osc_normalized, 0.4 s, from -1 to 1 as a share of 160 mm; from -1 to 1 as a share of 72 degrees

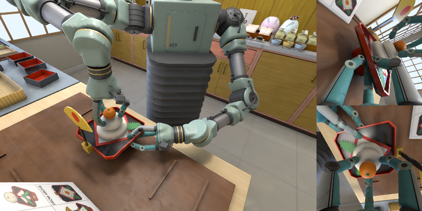R 426 -296 157, 0 0 -100, 14 -99 0, 55, tips 0 -36 146, 31 18 146, -31 18 146. L 459 -227 75, -5 -99 -12, -1 -12 99, 1, tips 0 11 144, 8 -4 149, 0 -5 144. Base. Camera 816 -183 515, -77 10 -63, 8 100 5

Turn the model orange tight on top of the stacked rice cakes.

[-0.013, 0.003, -0.002, 0.000, 0.000, 0.000, 0.24, 0.000, 0.015, 0.000, -0.010, -0.007, 0.000, 0.009, -0.003, 0.000, 0.000, 0.000, 0.000, 0.000, 0.000, 0.000, 0.44, 0.000, 0.000, 0.000, 0.000, 0.000, 0.000, 0.000, 0.000, 0.000, 0.000, 0.000, 0.000]
